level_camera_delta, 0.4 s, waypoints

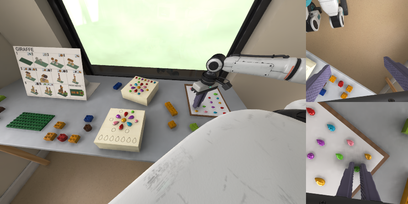R 259 449 409, -1 100 0, -91 0 -41, 14. L -397 169 -38, 0 100 0, -80 0 -61, 128. Base. Head -37 46. Camera 467, 0 72 70, 100 0 0

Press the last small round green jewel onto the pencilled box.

R500492500500500500486 L500500500 B500500500 E501500
